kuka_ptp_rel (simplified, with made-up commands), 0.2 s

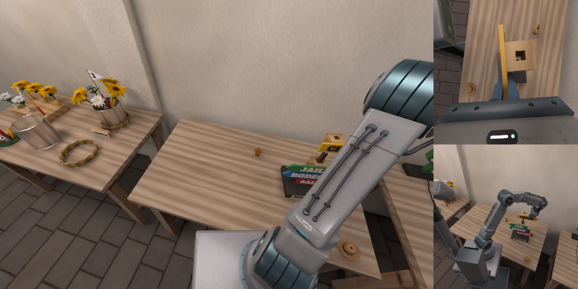R joints 39 29 -18 89 23 82 32, 401 -344 328, 4 38 -92, 99 -10 1, 8. Torso joints 555. Base. Camera 2 150 804, 66 0 -75, -1 -100 0

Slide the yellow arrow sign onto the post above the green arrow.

PTP_REL {A1 0.00, A2 0.78, A3 0.18, A4 1.02, A5 0.32, A6 -1.68, A7 -0.54}
GRIP(0.0)
